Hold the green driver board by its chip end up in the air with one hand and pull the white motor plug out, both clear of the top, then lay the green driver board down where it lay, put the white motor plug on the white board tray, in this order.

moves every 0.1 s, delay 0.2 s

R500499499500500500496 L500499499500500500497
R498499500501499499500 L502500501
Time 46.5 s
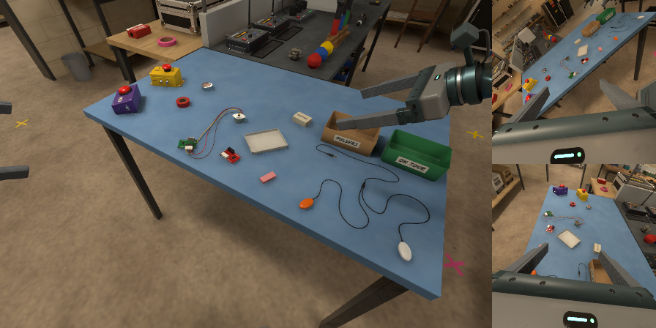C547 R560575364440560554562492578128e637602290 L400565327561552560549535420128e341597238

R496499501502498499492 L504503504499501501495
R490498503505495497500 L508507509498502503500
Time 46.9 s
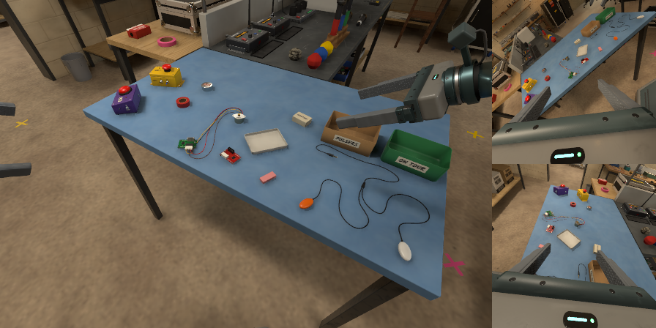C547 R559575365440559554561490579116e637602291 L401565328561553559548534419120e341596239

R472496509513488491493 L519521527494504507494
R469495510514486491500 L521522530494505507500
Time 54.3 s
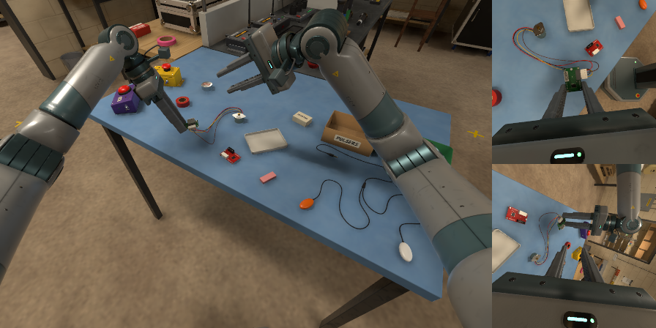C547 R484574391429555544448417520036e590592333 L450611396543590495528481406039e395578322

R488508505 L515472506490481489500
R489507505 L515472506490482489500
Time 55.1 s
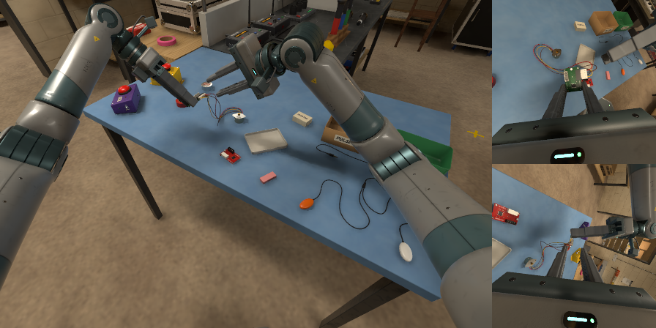C547 R477579396428554544449416520033e584594333 L460595400564577499555454430039e397575324

R498500500
hold
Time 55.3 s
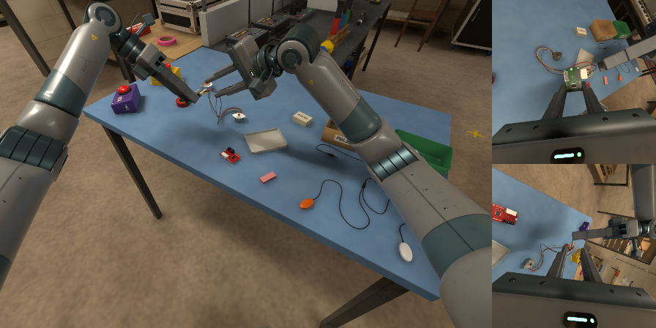C547 R476580397428554544449416520033e583595334 L461593401566575500556450434039e397576324

hold
R497502497e494505499
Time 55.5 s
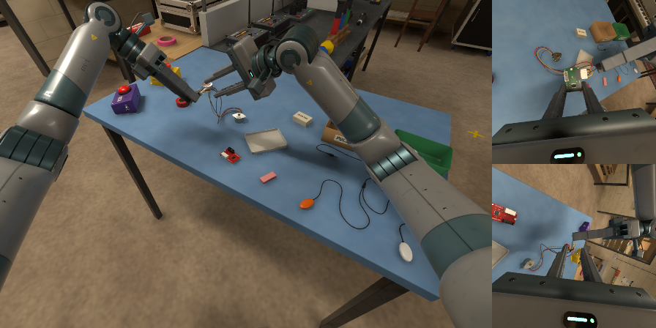C547 R475581397428554544449416519033e583595334 L461593401567575500556450434039e398576324

R493506496500500499495
R488510499 L500499499
R485511504500500499496
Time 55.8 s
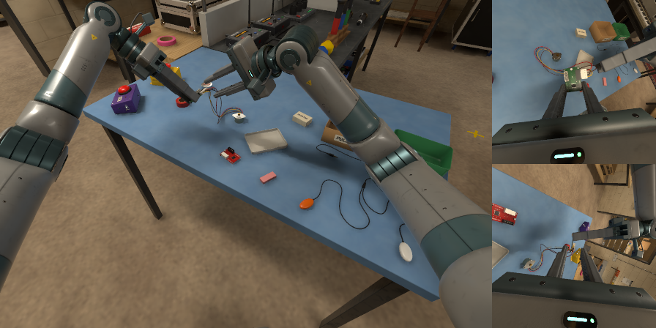C547 R475581397429554544449416519033e582595333 L461592401567575500556450434039e397576324

R486510507
R488509507500500500496
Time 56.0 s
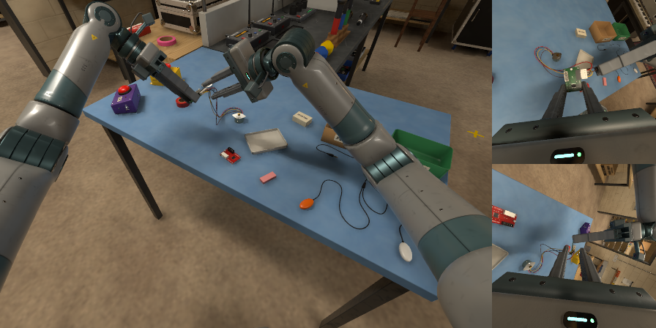C547 R473582396429555544448417519028e580596333 L461593401566575500556450434039e397576324

R492506507
R495504507
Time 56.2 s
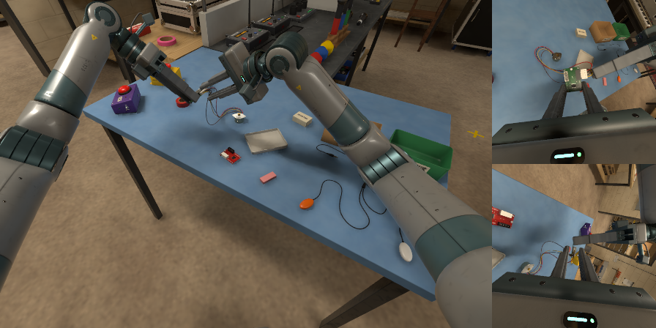C547 R470585398429555544448417520020e577597334 L461593401566575500556450434039e398576324

R498502506
hold
